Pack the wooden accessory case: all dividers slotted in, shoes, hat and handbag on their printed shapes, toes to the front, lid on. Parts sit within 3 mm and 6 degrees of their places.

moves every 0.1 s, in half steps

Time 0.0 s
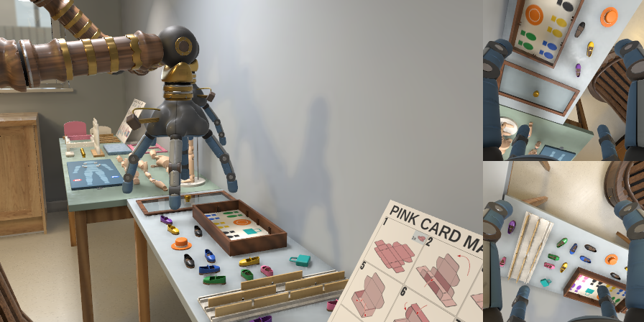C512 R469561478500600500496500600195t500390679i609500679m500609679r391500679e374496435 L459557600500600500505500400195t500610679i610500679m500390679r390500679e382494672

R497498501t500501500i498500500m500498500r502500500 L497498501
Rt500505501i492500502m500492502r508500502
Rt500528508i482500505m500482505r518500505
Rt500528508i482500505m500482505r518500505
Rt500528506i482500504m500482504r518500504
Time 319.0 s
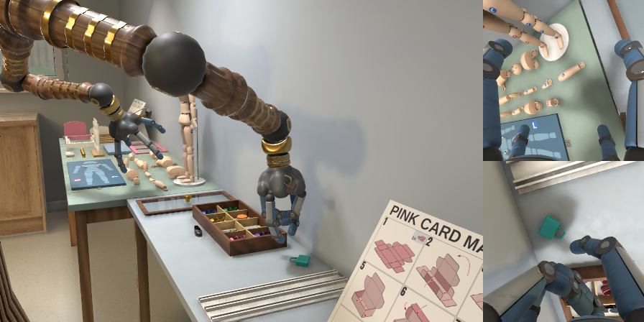C512 R531606526512599496416512552000t500535615i528500679m500492639r473500679e472498446 L404579683538578550570510430195t500610679i610500679m500390679r390500679e282511689

R526508469493456500500t500499506e503490499
R521512480496474500500t500499505e503498507
R511512493498488499500
R505510499t500500506
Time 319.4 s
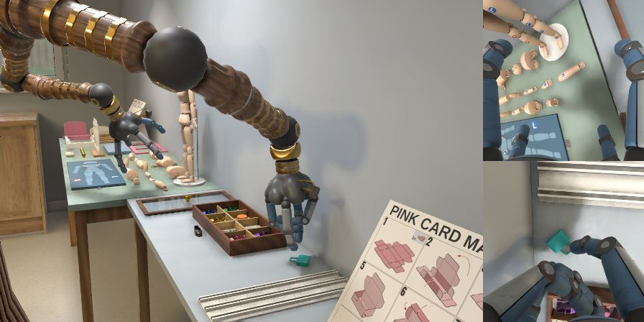C512 R536609522513599496406514531000t500534614i528500679m500492639r473500679e472497446 L404579683538578549570510430195t500610679i610500679m500390679r390500679e282511689

Rt500500507
R498500499
hold
hold
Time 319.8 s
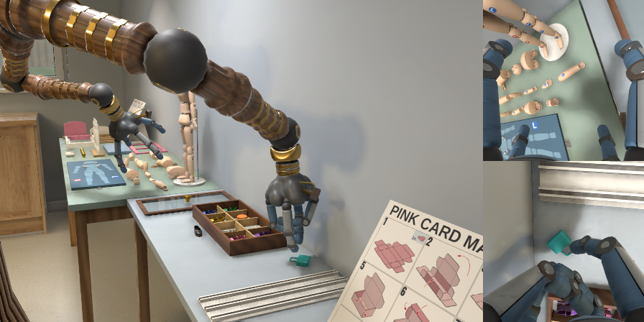C512 R537610522513599496406514531000t500535614i528500679m500492639r473500679e472497447 L404579683538578550570510430195t500610679i610500679m500390679r390500679e282511689

Ri505500499r495500500
Rt500499505
Ri504500500
hold
Rt500499506
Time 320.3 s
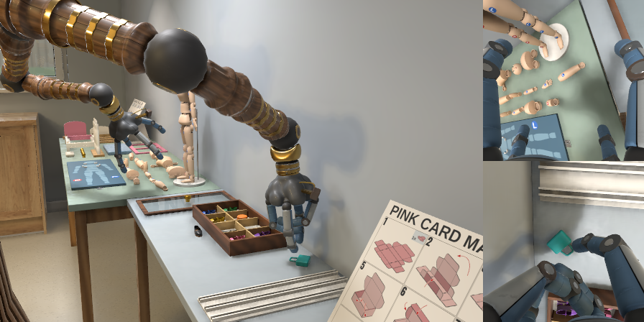C512 R537610522513599495406514531000t500535614i532500679m500492639r468500679e472497447 L404579683538578550570510430195t500610679i610500679m500390679r390500679e282511689

Rt500500507
hold
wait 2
R504506498
R510512495500498500500t500499506
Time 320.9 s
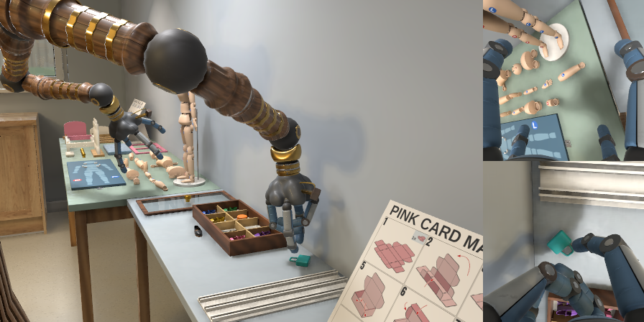C512 R537610522513599495406514531000t500535615i532500679m500493640r468500679e472498447 L404579683538578550570510430195t500610679i610500679m500390679r390500679e282511689

R515518495t500499505
R515522495
R509522496t500499506
R504518498t500500507
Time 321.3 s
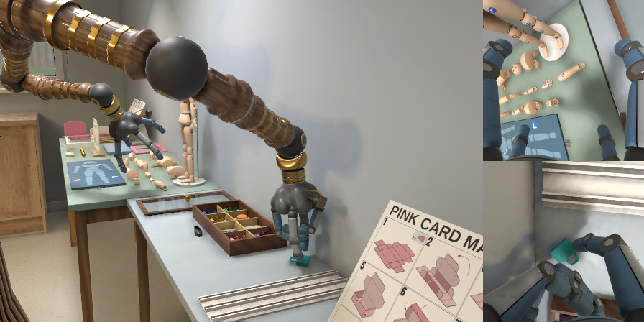C512 R540615521513599496406514530000t500535614i532500679m500492639r468500679e472501450 L404579683538578550570510430195t500610679i610500679m500390679r390500679e282511689

R501514498
R501510498
hold
hold
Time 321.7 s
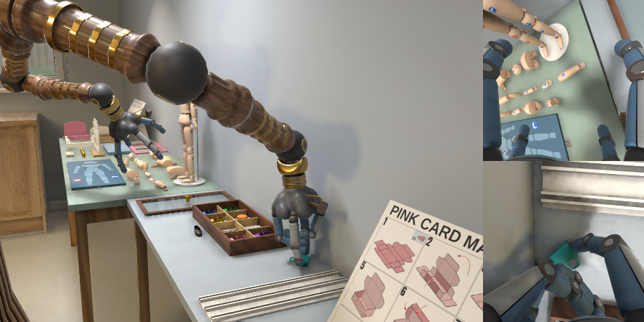C512 R541618521513599496406514530000t500535615i532500679m500493639r468500679e472502451 L404579683538578550570510430195t500610679i610500679m500390679r390500679e282511689

Rt500499506
Rt500499505
Ri493500500r507500500
Rt500499506i491500499r510500498
Rt500499507i484500493r516500493
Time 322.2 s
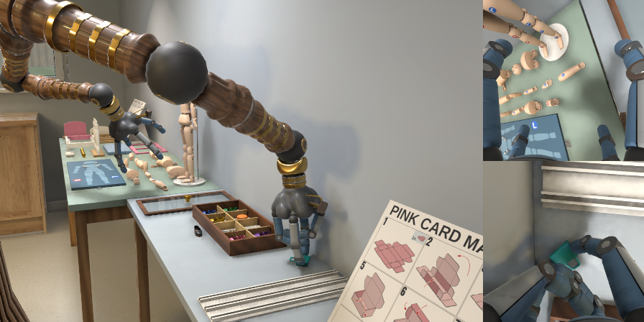C512 R541617521513599496406514530000t500535614i528500679m500492639r473500679e472502451 L404579683538578550570510430195t500610679i610500679m500390679r390500679e282511689

Ri484500492r516500492
Ri486500493r515501492
R499502497502498501500r515501492
hold
